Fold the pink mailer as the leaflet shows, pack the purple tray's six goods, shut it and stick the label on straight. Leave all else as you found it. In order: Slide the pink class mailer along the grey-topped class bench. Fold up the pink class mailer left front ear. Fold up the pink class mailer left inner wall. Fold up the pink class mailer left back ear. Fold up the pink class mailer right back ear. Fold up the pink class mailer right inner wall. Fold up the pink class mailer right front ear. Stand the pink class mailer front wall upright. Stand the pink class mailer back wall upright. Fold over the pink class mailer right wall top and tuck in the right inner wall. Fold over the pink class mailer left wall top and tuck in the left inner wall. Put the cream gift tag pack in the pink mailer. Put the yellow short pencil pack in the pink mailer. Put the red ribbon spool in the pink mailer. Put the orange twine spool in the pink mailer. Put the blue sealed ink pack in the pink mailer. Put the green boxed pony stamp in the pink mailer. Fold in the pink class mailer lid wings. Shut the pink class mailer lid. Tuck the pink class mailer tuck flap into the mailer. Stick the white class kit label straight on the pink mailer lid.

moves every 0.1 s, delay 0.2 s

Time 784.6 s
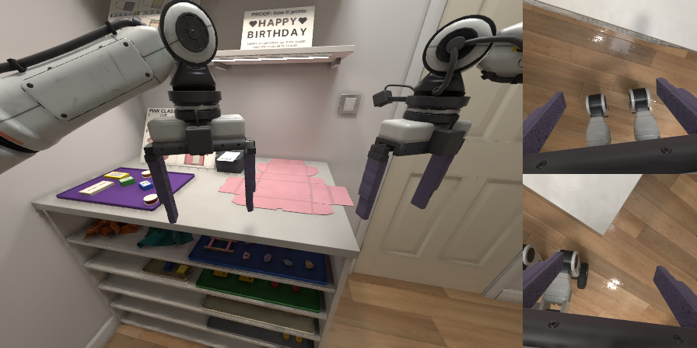C526 R563556320500600500597500525128e614499265 L475554315500600500597500525128e420519275 E486526

hold
R500498500 L500498500
R500492500e500492500 L500492500e500492500
R500485500e500484500 L500485500e500485500
R500479500e500480500 L500479500e500480500
R500475500e499478500 L500475500e502477500
R500476500e499478500 L500475500e501477499
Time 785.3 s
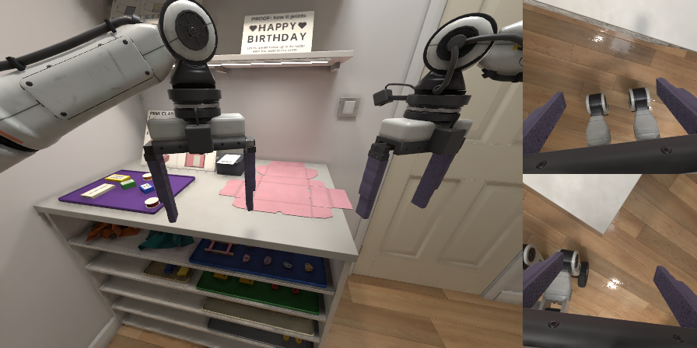C526 R563555320500600500597500524128e614500265 L475553315500600500597500525128e420520275 E486526

R500479500e500479500 L500479500e500479500
R500479500e500479500 L500480500e500479500
R500480500e500479500 L500480500e500480500
R500480500e500480500 L500480500e500480500
R500480500e500480500 L500481500e500480500
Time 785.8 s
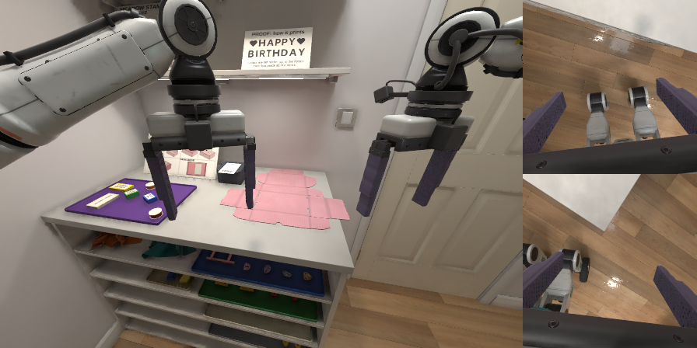C526 R563554320500600500597500524128e613499265 L475552315500600500597500525128e420519275 E486526

R500481500e500480500 L500481500e500480500
R500481500e500480500 L500481500e500480500
R500484500e501482500 L500484500e499482500
R500490500e502486501 L500490500e498487501
hold
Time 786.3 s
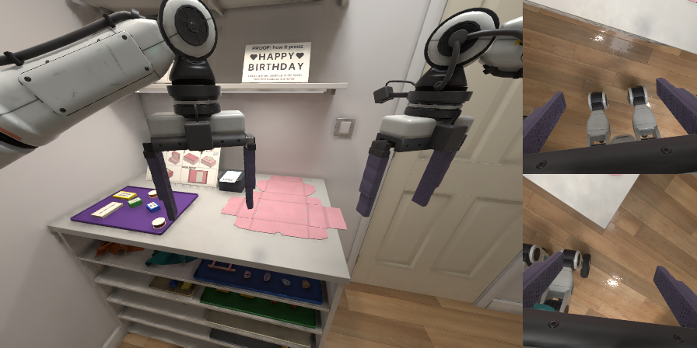C526 R563554320500600500597500525128e613499265 L475552315500600500597500525128e420519275 E486526

hold
hold
hold
hold
L500499500 B500500503
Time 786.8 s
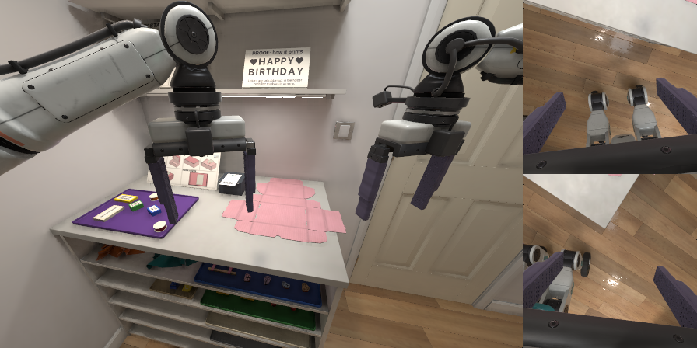C526 R563556320500600500597500525128e614499265 L475554315500600500597500525128e420519275 E486526

B500500516
B500500533
L498500500 B500500544
R498500500 B500500542
B500500529
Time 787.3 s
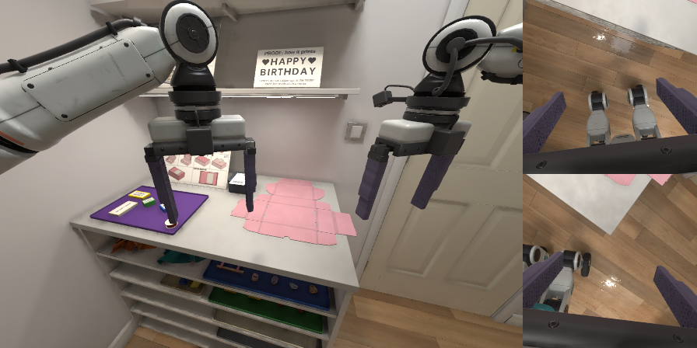C526 R563556320500600500597500525128e615499263 L475554315500600500597500525128e421519277 E486526

R501500500 B501500512
R502500500 L502500500 B509500501
B521500498
B534500499
B545500500
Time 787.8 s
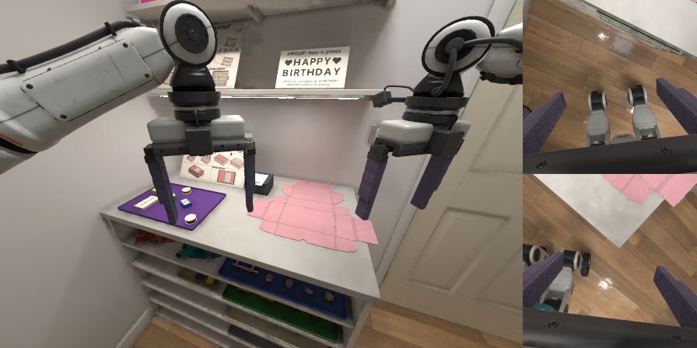C526 R563556320500600500597500525128e614499265 L475554315500600501597500525128e419520275 E486526

B553500501
B558500501
B561500500
B561500500
B558500501
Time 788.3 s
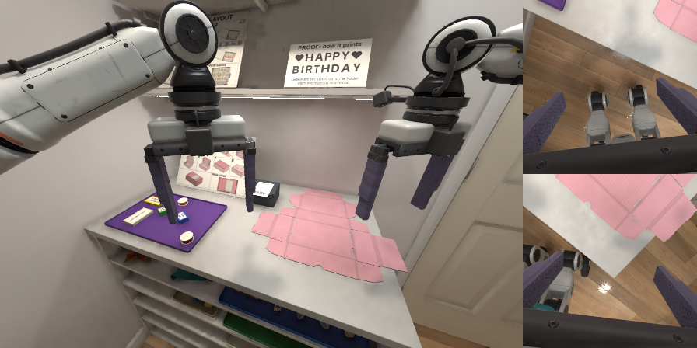C526 R563556320500600500597500525128e614499266 L475554315500600500597500525128e420519276 E486526

B551500501
B543500500
B532500500
B520500500
B508500499
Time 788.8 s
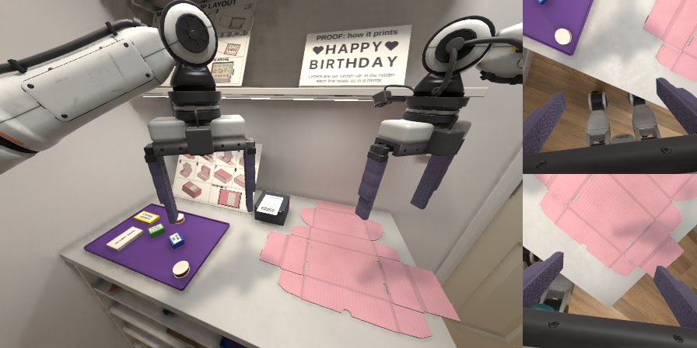C526 R563556320500600500597500525128e614499265 L475554315500600500597500525128e420519275 E486526

B501500493
B499500481
R501500500 B499500466
R502500500 L501500501 B500500454
B501500444
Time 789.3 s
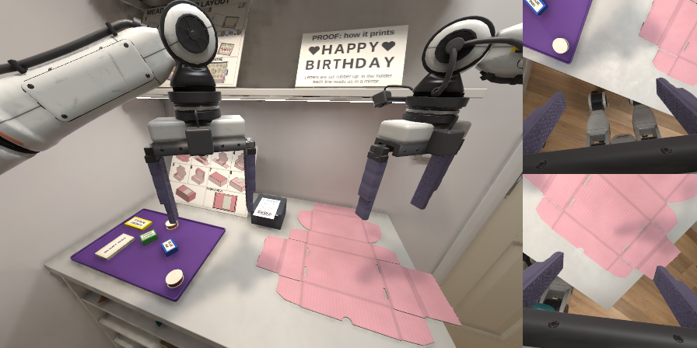C526 R563556320500600500597500525128e614499266 L475554315500600500597500525128e420519276 E486526

B501500436
L501500500 B500500431
B500500428
B500500428
B500500431
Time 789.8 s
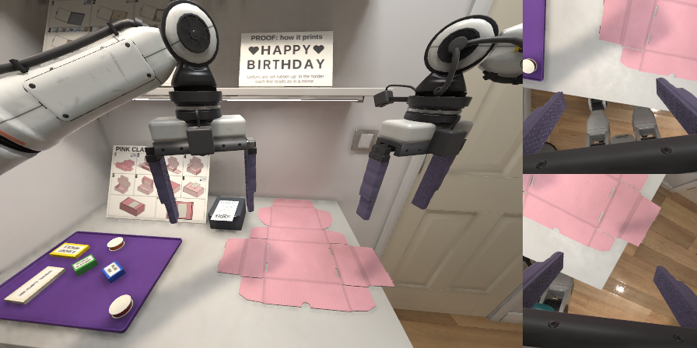C526 R564556320500600500597500524128e612499268 L475554315500600500597500525128e418519273 E486526

B500500438
B500500446
B500500456
L499500500 B500500468
R499500500 B500500482
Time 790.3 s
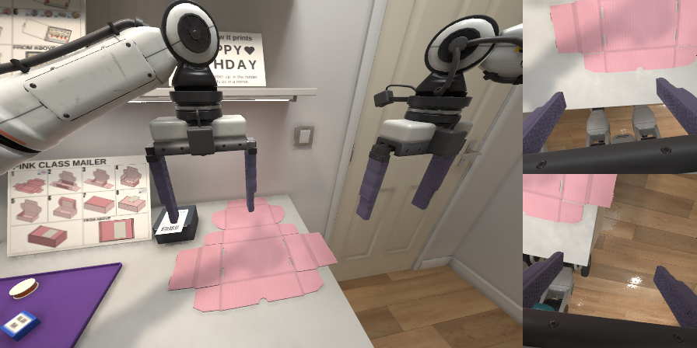C526 R564556320500600500597500525128e613499267 L475554315500600500597500525128e419519274 E486526

hold
R498500501 L498500500
R499500501
L500500500
hold
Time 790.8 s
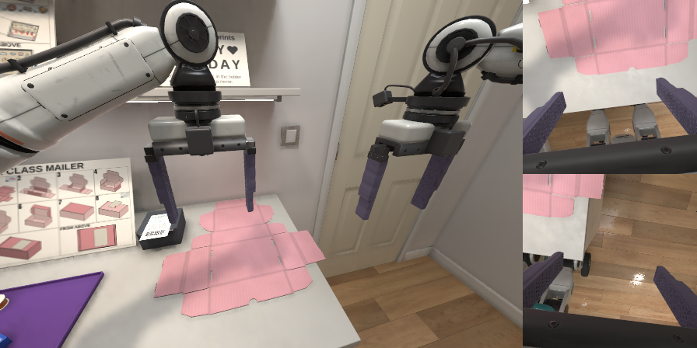C526 R563556320500600500597500525128e614499265 L475554315500600500597500525128e420519275 E486526

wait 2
E506503
E527515
E557532
E586548
E599555
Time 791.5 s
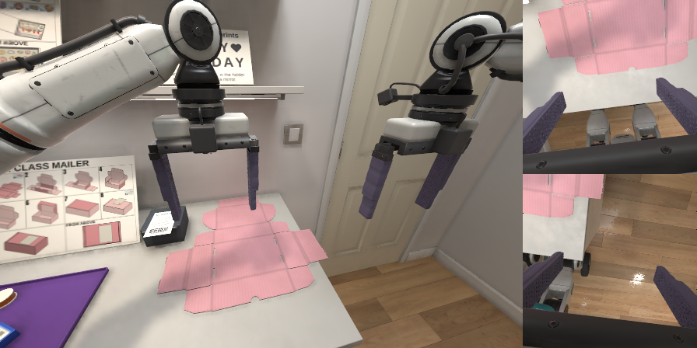C527 R566555318500600500598500521128e615499262 L478553315500600500598500522128e421519278 E488527

E591550
E564535
hold
hold
hold
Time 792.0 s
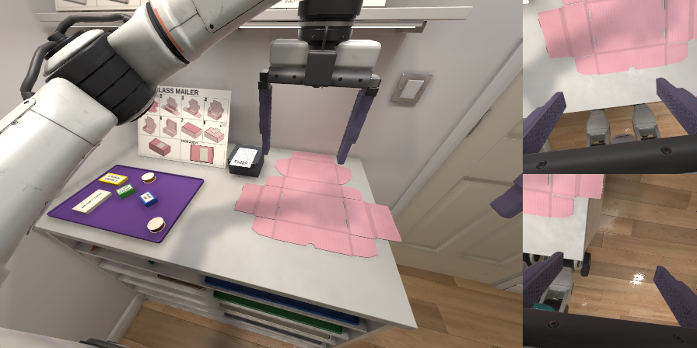C542 R600549281500600500597500476128e619492209 L520547317500600500597500476128e453513309 E514542

hold
hold
hold
L483510496e478497504
L466521492501500501500e456493505
L458524491500500502500e450489501
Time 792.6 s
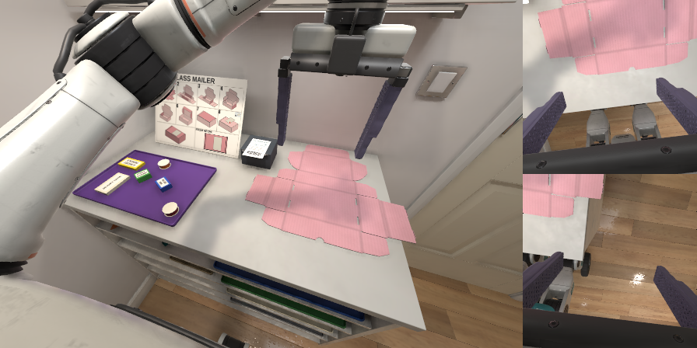C543 R603549276500600500596500471128e618492203 L524547316500600500596500472128e457512311 E517543

L459524490e451488497
L460524490500500502500e456498498
L459524490e461508499
L460524491499500502500
L460524491499500502500
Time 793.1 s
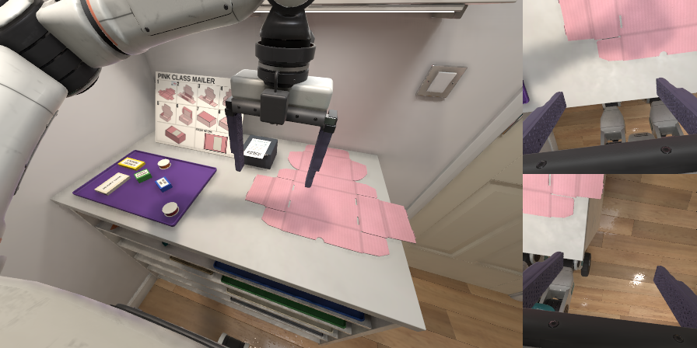C543 R603549276500600500596500471128e618492203 L501561311498600502596503472128e432508311 E517543

L460524490500500502500
L460524490500500502500
L460524491500500502500
L463522492500500502500
L478513494
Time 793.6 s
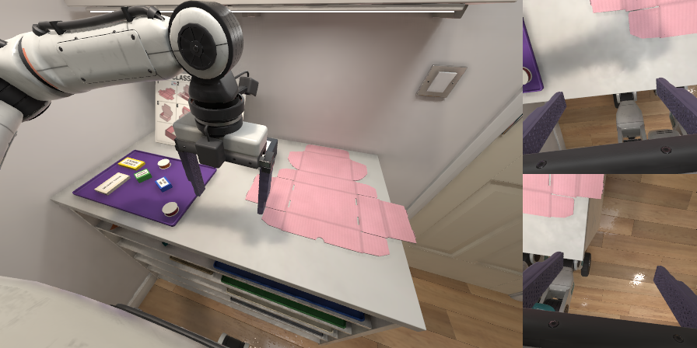C543 R603549276500600500596500471128e618492203 L479574305495600502596505472128e410517309 E517543

L493504498
hold
hold
hold
R499500500500501501500
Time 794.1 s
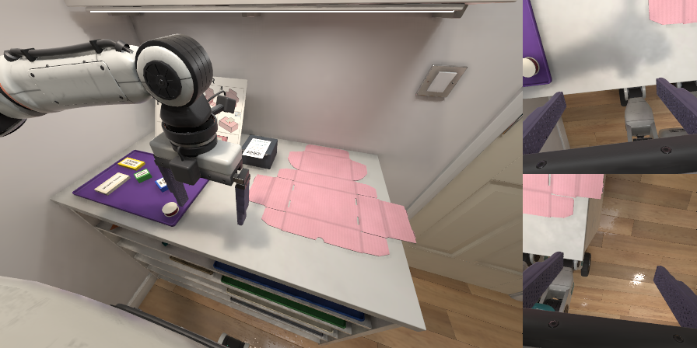C543 R603549276500600500596500471128e618492203 L471579303494600502596506472128e400521305 E517543

R497501501501503502500
R494502503503505505500e501502495
R491503504504508507500e502503491
R488503505505512510500e503505489
R484502507506515513500e503507487
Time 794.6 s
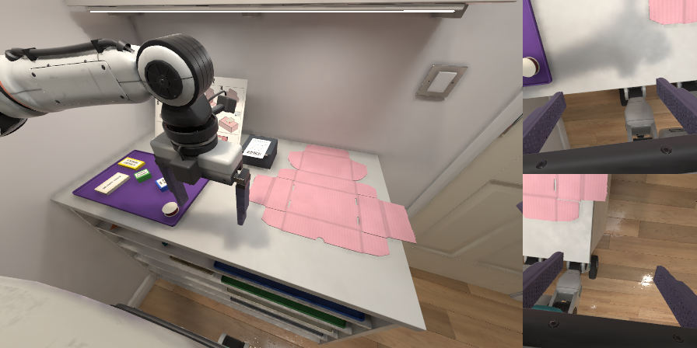C543 R601549277495600503594506466128e618492202 L471579303494600502596507472128e401521305 E517543

R481500509507517517500e504509485
R478498512507520520500e505510484
R476495515506523523500e505513483
R474490518506526527500e505516482
R474483521505528532500e506518482
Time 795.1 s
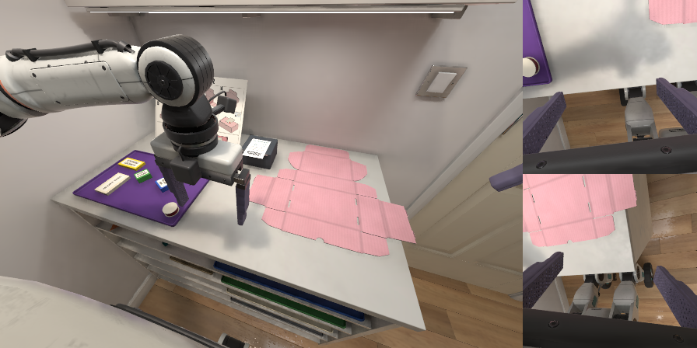C543 R591550282468593520571538440128e620497195 L471579303494600502596507472128e401521305 E517543

R476477523503529536500e507521483
R480471526501530540500e507524484
R484465527498530545500e507526486
R491461528495529550500e507527488
R500460528491528554500e508531492
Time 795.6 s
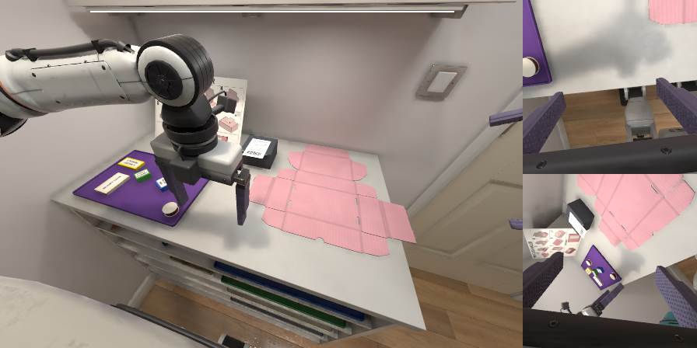C543 R578537295436557552492563422128e624507185 L471579303494600502596507472128e401521305 E517543

R508463529488526558500e508533495
R514468529485523561500e508534499
R520478529481519563500e508534504
R522491530478516565500e508532509
R519506530475514566500e507529513
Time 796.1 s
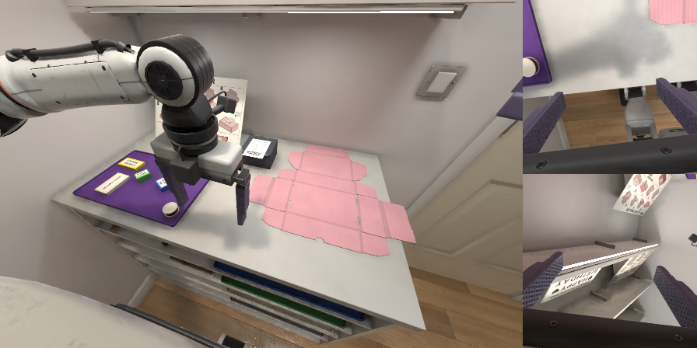C543 R581518310440501580421486440128e628523182 L471579303494600502596507472128e401521305 E517543

R513522530471511565500
R504538529468508564500
R493549525465508561500e506522527
R482556519463507557500e504513530
R474559512462508552500e504507530
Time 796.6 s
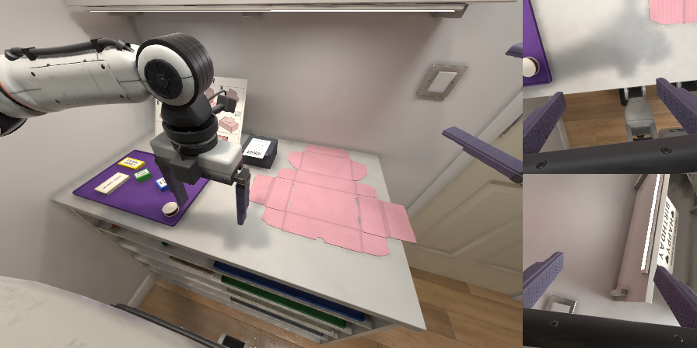C543 R587529326469494595495400493128e631539190 L471579303494600502596507472128e401521305 E517543

R469559504461509547500e502504533
R467555495461511541500e501503532
R468550487461512535500e499499533
R470544481462513529500e498494533
R473537475463515523500e497490533
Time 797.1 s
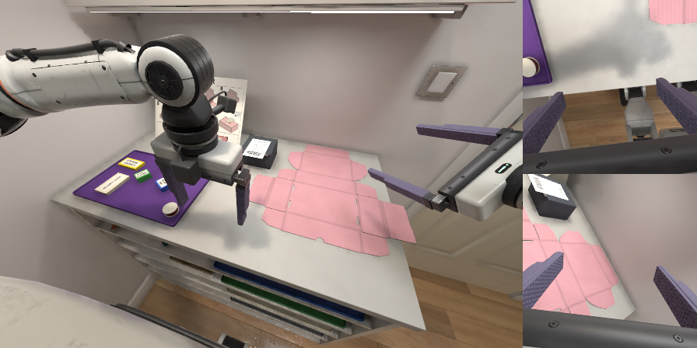C543 R572557330473534590572445543128e633544207 L471579303494600502596507472128e401521305 E517543

R476530469465516517500e497487530
R481525465467516512500e495485529
R486521463469516508500e494484526 Le499500500
R491516461471516504500e492483525
R496511460473516500500e493481521
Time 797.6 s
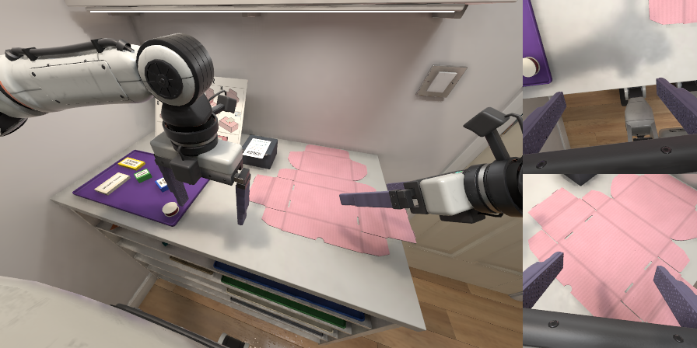C543 R558578312473579555595512528128e631538224 L471579303494600502596507472128e401521305 E517543

R500507461476515497500e492482520 Le500498499
R503503464479514495500e492485518
R506500467482513493500e492482515
R508498470484512493500
R508496474487510493500
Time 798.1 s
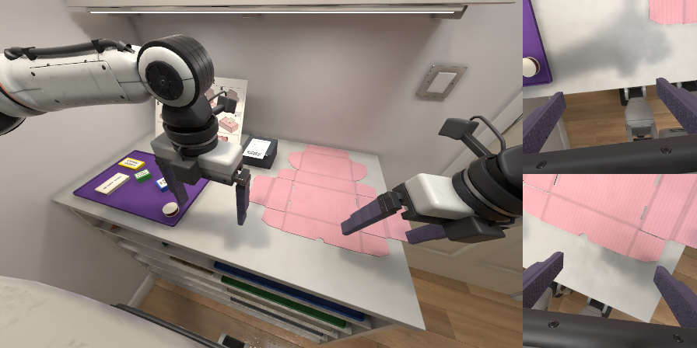C543 R557582291488597521599513492128e627529235 L471579303494600502596507472128e401520305 E517543

R507495478490508493500
R507495482492507493500
R506496486494506494500e496491505
R504497491496504496500e497490502
R502499495e498495501
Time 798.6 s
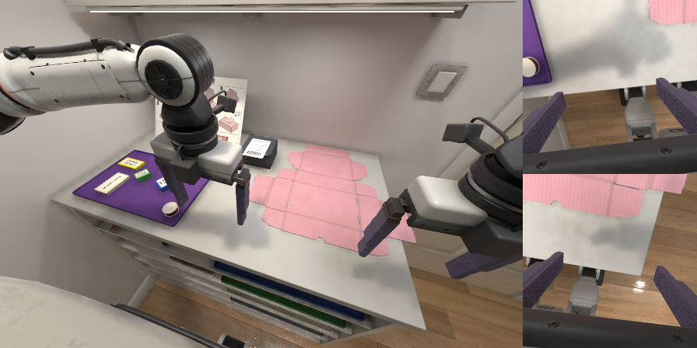C543 R561580279503600502597498475128e623522240 L471579303494600502596507472128e401520305 E517543

R501499499499500500500
R500500500499500500500
hold
hold
R508507521503500500460 L514505516502500499460
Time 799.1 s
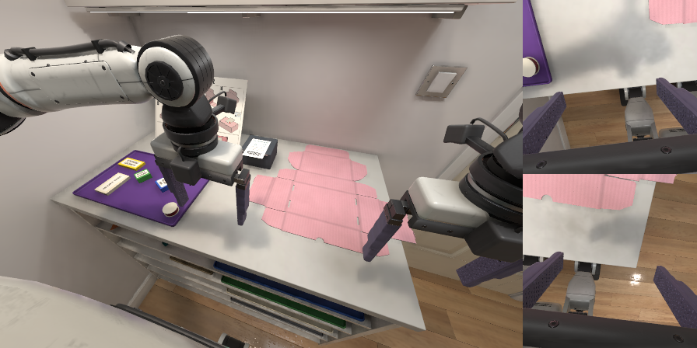C543 R562579276507600498596493472128e622520240 L471579303494600502596507472128e401520305 E517543

R516514543506500500460 L529511532504500498460
R520517551507500500460 L535514538505501497460
R519516550507500500500 L534514537505501497500
R518515550508500499460e497507507 L534513536506500496460e525505511
R519515551509500499460 L535513537506500496460e525503509
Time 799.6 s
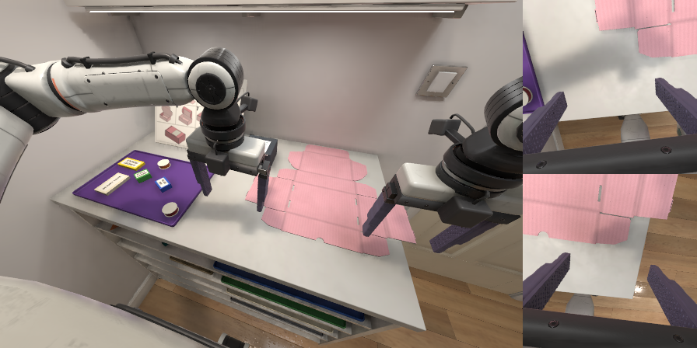C543 R569585294506600505596495471099e622524242 L483584316497600507596505471114e409522309 E517543

R520515551509500499460 L534514538506501496460e526505508
R519516550508500500460 L534513538506501496460e526506507
R518517549508500500500 L534513538506501496460
R517521545507499499460 L534513537506501496475
R512534532506500499460 L533516536506500497500
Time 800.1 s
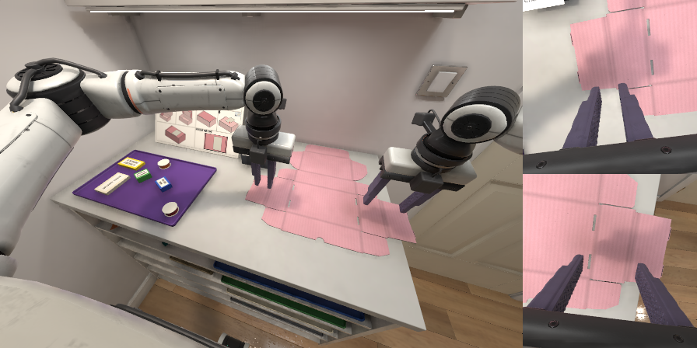C543 R579593321507598518595499470063e619528248 L501591337502599516596502471015e424525315 E517543

R506543517504500499460 L530521533506500497500
R503535506502500500460e499512502 L521532522
R500520502501500500477e500505501 L511540511503501498500
R499508501 L504533505
R499505500 L501520502501500499500
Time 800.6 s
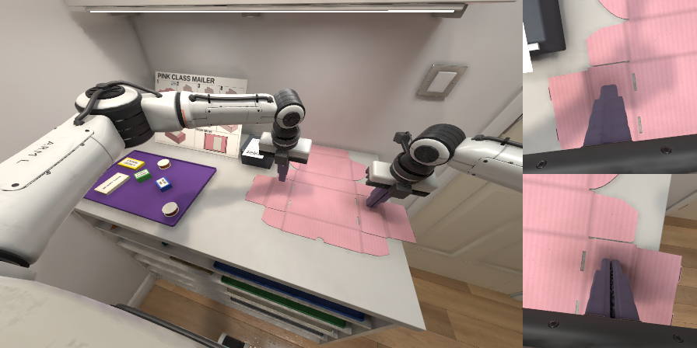C543 R583611333507597524596500470000e616537253 L515604353506597524596501471000e438532317 E517543

L500510501
hold
hold
R493505492 L493505493e492499501
R486505485 L487505487e484497499
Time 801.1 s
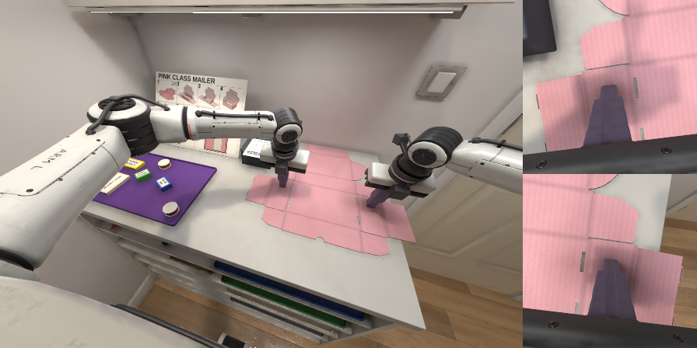C543 R583611334508597525596500470000e617537253 L516611354508596525596500470000e439537318 E517543

R483505480499501501500 L483505483499501501500e481499499
R483505479 L483505482e483501499
R484505480 L484505483498501501500e483498498
R483505479 L483505482
R483505479499501501500 L483505482
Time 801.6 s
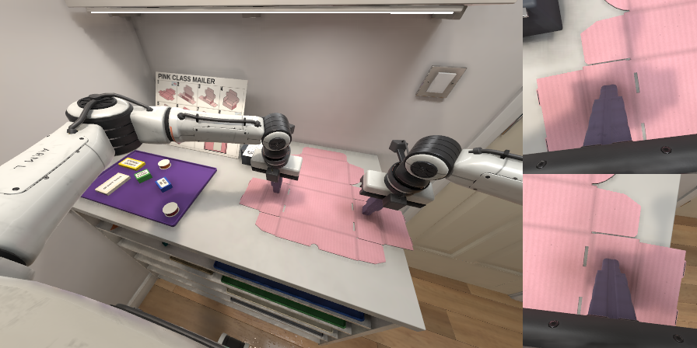C543 R577611327508596526595500469000e618537251 L511611348509596526595500470000e432536317 E517543

R483505480 L483505482499501502500
R483505479498501500500 L483505482
R483505478498501500500 L483505482498501501500
R483505479 L483505483
R483505479498501501500e499499502 L482506483498501502500
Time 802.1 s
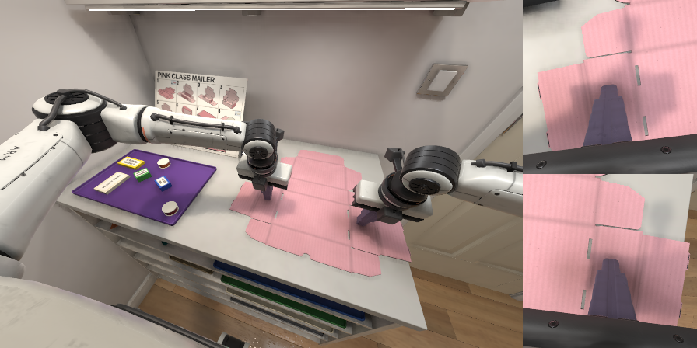C543 R568610316509596526595500468000e619536250 L502610338509596526595500468000e423534316 E517543

R484505479e498499503 L482506482498501502500
R485505481e498501503 L483505482
R490505487 L489505488
R495505493499500500500
L497505498
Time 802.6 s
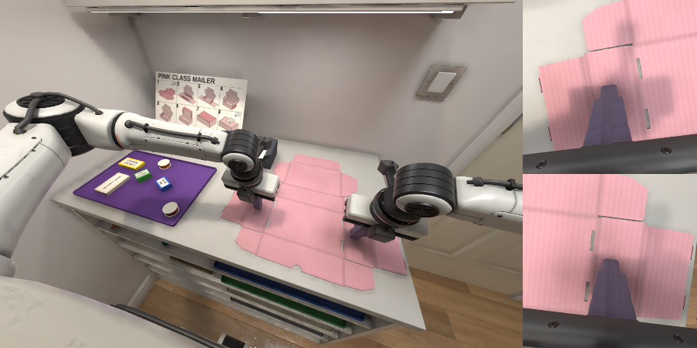C543 R560611307509596525594500467000e618537251 L495611330510596526594499466000e414534313 E517543

hold
L497505498
R497505495 L496505496499501501500
R495505493499501501500 L494505495
R493505492 L493505494
R493505491 L493505494
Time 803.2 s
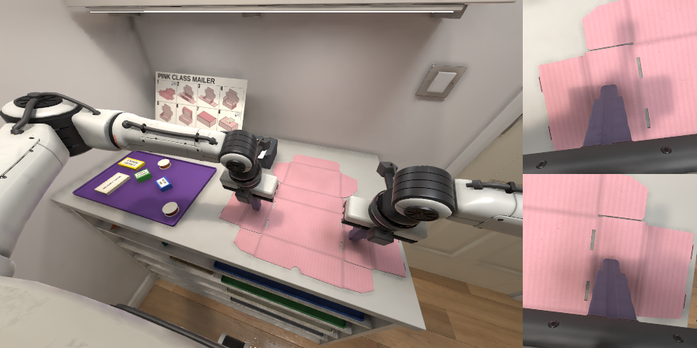C543 R560611306509596526594500466000e618537251 L494611330510596526594500466000e413534313 E517543

R493505491498500500500 L493505494498501501500
R494505492 L494505494
R496505494498501501500 L495505496
hold
hold
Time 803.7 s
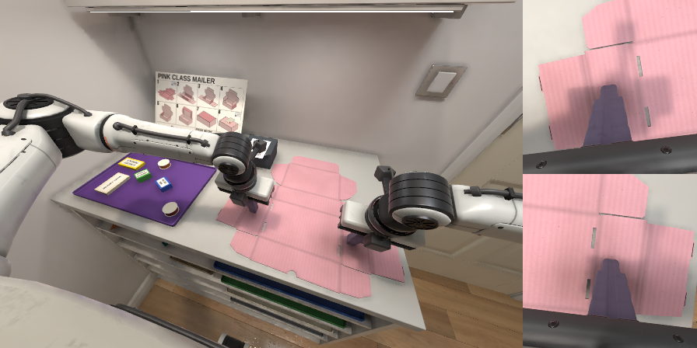C543 R557611303510596526594500465000e617537252 L492611327510596525593499464000e411535312 E517543

R495493499497499501540 L495494495498500502500
R490483501494499502540 L491484490497499504500
R486483507492499503540 L487483484496499505500
R482491509490499504540 L482491478494499507500
R479495510489499504540 L479496476493498508500
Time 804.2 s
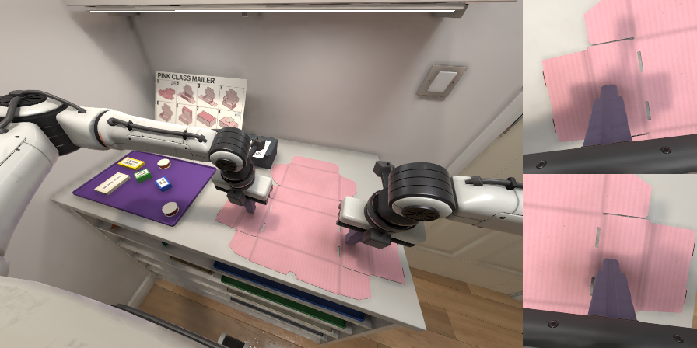C543 R555609302508597523594500465000e616535254 L490609325508597523594500465000e410533311 E517543

R480497509490499504540 L479496475493498508500
R484507507492499503540e485502515 L479496474493498508500e500493499
R489518504494499502540 L480498475493498508500
R494522502497499501527 L486509482494499506500
R498520501 L492518488496499504500
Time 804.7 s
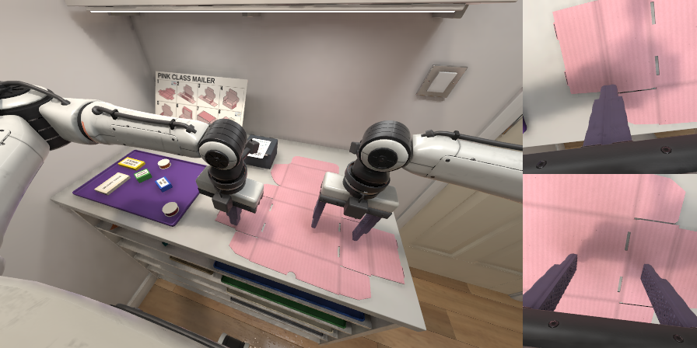C543 R545606307501600502594500467101e606535264 L479604311494599511594510467000e409529311 E517543

R500512500 L497513494
L500505499
R501507500
hold
hold
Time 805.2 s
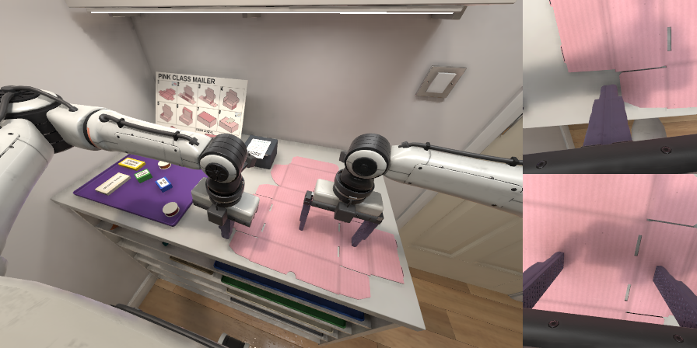C543 R543612308500600500595500468127e605539266 L475609306487599505594514468000e410532311 E517543

hold
hold
L500500502
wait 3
L501508500
L501514500
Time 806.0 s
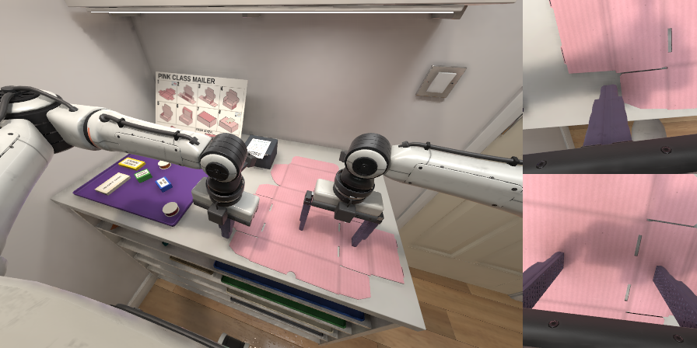C543 R543612308500600500595500468127e605539266 L475609306487599505594514468000e410532311 E517543

L503510499
L505503499
L507502498
L507502498
L505499499499501497500
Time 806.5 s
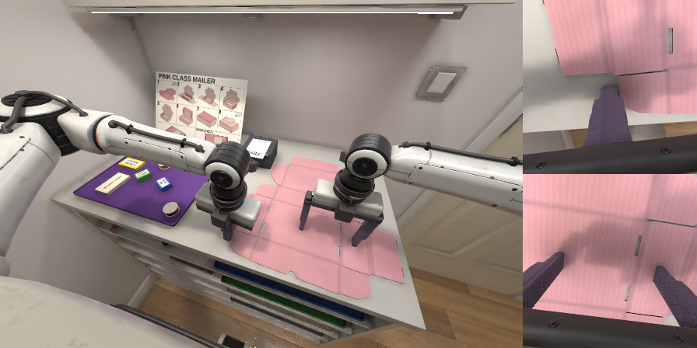C543 R543612308500600500595500468127e605539266 L476612306486599505594514468000e411533312 E517543

L505496499497501493500
L505493499497500491500
L506491499497500491500
L508488498497500490500
L510485498496500490500
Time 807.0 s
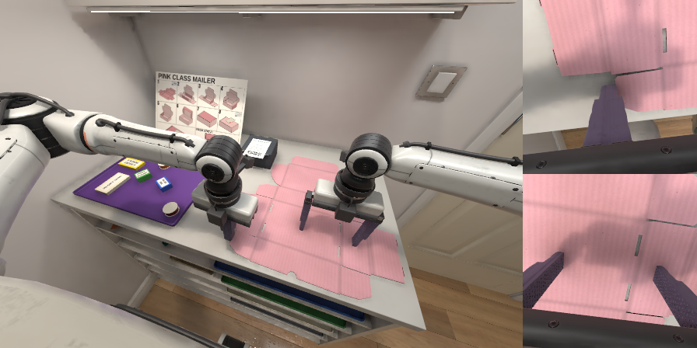C543 R543612308500600500595500468127e605539265 L477610305494600502594506467000e407534310 E517543

L513485496497501491500
L517486495497501492500
L524490492497500493500e505495503
L531494491498500493500
L535500490498500494500
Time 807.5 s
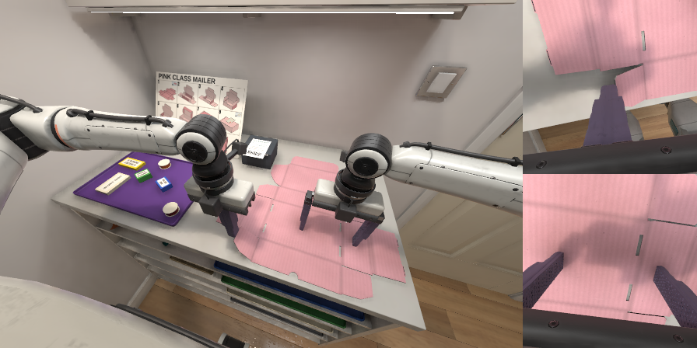C543 R543612308500600500595500468127e605539265 L481602303508600497594491467000e401533307 E517543

L537506489498500494500
L534517489498501494500
L525519492498500495500
L517519494
L511518496
